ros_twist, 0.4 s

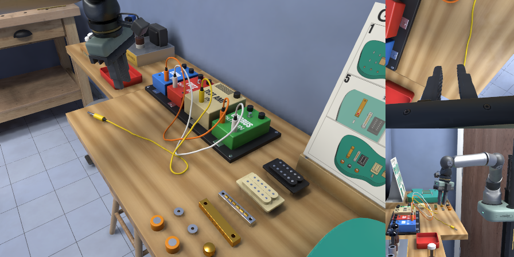R 491 478 131, 12 4 -99, -83 -54 -12, 21. Camera 266 -128 458, 46 65 -60, 82 -58 0

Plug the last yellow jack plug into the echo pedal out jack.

twist: {linear: {x: -0.095, y: 0.080, z: -0.151}, angular: {x: 0.71, y: 0.66, z: -0.34}}
gripper: {position: 0.021}
